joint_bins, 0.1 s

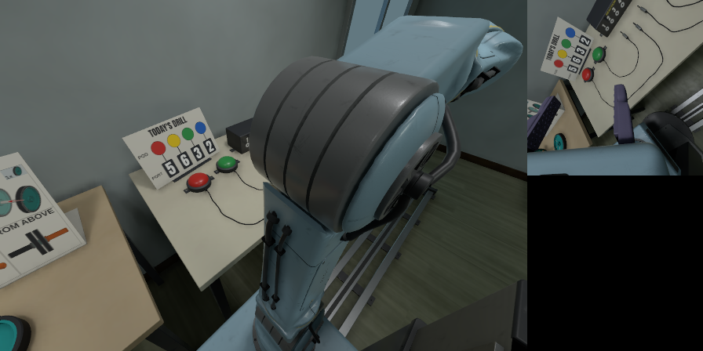R joints 89 -6 -4 101 24 97 95, 195 -348 378, 79 -15 -59, -47 -77 -44, 72. Torso joints 361. Base. Camera 2 127 557, 56 -51 -65, -68 -73 0

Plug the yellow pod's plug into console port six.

128 128 128 128 128 128 128 255 128 128 123 127
